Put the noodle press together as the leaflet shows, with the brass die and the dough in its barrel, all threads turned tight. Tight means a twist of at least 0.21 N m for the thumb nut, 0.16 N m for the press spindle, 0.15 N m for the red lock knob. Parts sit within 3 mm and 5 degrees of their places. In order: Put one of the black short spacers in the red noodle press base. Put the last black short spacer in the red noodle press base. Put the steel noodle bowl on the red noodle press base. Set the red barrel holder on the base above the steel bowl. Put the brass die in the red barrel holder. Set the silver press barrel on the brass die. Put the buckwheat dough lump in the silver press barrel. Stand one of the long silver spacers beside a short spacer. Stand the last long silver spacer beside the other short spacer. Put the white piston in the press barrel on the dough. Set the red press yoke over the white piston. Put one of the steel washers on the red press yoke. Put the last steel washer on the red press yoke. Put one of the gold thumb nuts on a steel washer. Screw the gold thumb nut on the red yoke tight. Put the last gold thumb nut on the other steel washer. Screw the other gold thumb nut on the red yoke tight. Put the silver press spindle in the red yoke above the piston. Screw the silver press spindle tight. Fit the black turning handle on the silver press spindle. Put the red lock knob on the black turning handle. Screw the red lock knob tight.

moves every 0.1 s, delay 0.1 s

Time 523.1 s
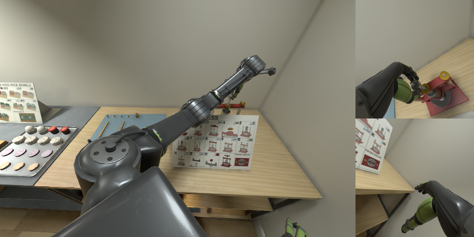C543 R587644253545582535564443551096t515488623i521606624m504606625r487607622l472604602e590606161 L577589395498600500484500401022t516471624i523434625m506433625r490460564l479461558e512576337 E551543

L498498500500555499500t499487496r500500497l501500498
L499498500500555500500t499486496i499507498m500508497r500500497l501500498
L499497500500554499500m500507498r500500497l500500498
L499497500500552499500r500500497l500500498
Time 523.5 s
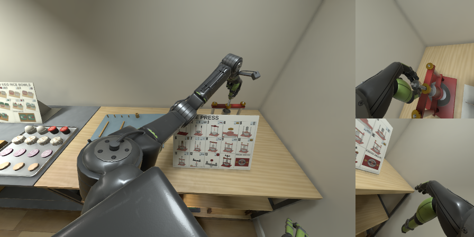C543 R588644253545582535564443551096t515488623i521606624m504606625r487607622l472604602e590606161 L577589394498600501417499445021t516470624i523434625m506433625r490460561l479461555e504575341 E551543

L500497500500539499500l500500498
L500497499500519499500t498485496r500499498l500499498
L500497499
hold
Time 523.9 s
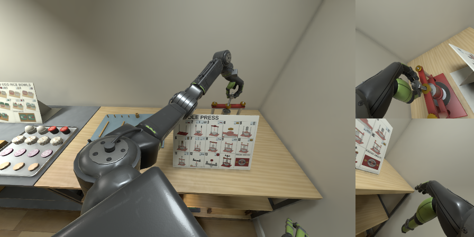C543 R588644253545582535564443551096t515488623i521606624m504606625r487607622l472604602e590606161 L576589395500600502401500488022t516471624i523434625m506434625r490459558l479460553e506568342 E551543

Lr500499498l500499499
L500497499500488500500t499492498i500503499m500503499r500500499
L500497499500468500500t500500499i500501500m500501500r500500501l500500501
L500497499499454500500t501502500i500498500m500498500l500501501
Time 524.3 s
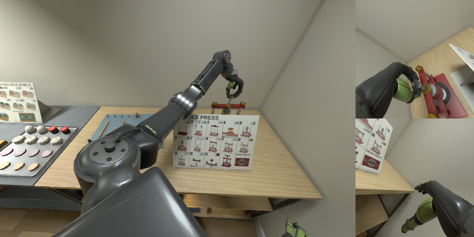C543 R588644253545582535564443551096t515488623i521606624m504606625r487607622l472604602e590606161 L576589395499600502403500475022t515471624i524434625m506433625r490459557l478459552e504573342 E551543

L500497499499447499500t501503500i500497500m500497500
L501498498500445500500
L501498498501445501500t500501500m500499500
L501498498500445501500t499496500i500503501m500505500r500501508l501501507
